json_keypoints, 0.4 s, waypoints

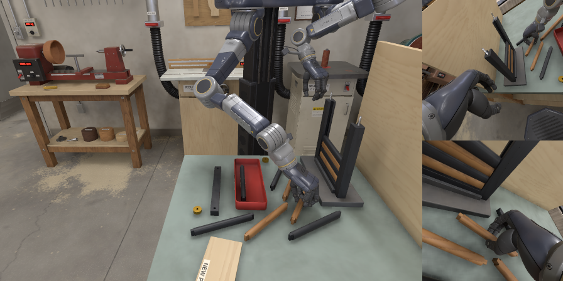R 532 -270 22, 0 0 -100, 83 56 0, 12, tips 15 33 124, 23 60 125, 6 59 126, -9 40 61, -21 40 56. L 254 2 247, -1 0 -100, -100 0 1, 33, tips 15 -23 124, 23 -71 125, 6 -70 125, -10 -41 66, -22 -39 59. Base. Camera 973 -790 578, -80 37 -47, 44 90 -3
{"right": {"points": [531.5, -269.7, 142.2, 518.7, -278.6, 22.2, 544.9, -261.0, 22.3], "thumb": [15.4, 32.9, 124.3], "index": [23.4, 59.8, 125.4], "middle": [5.9, 59.2, 125.9], "ring": [-9.5, 40.3, 61.2], "little": [-20.6, 39.9, 55.7]}, "left": {"points": [254.3, 1.7, 367.3, 227.1, 2.1, 247.5, 280.2, 2.4, 247.2], "thumb": [14.9, -22.5, 124.1], "index": [23.4, -70.8, 125.4], "middle": [6.3, -70.5, 125.3], "ring": [-9.6, -40.5, 66.1], "little": [-21.8, -39.5, 59.1]}, "base": [0.0, 0.0, 0.000]}

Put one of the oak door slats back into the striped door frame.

{"right": {"points": [531.8, -269.7, 214.9, 523.9, -275.2, 94.9, 540.5, -264.1, 94.9], "thumb": [17.3, 53.2, 116.9], "index": [21.9, 50.0, 121.7], "middle": [5.4, 47.9, 120.9], "ring": [-9.5, 40.7, 57.9], "little": [-21.0, 40.6, 52.8]}, "left": {"points": [254.1, 1.8, 367.4, 226.6, 2.2, 247.6, 280.2, 2.4, 247.2], "thumb": [15.0, -22.6, 124.1], "index": [23.3, -70.7, 125.4], "middle": [6.3, -70.4, 125.3], "ring": [-9.7, -40.6, 65.5], "little": [-21.6, -39.5, 59.1]}, "base": [0.1, 0.1, 0.000]}
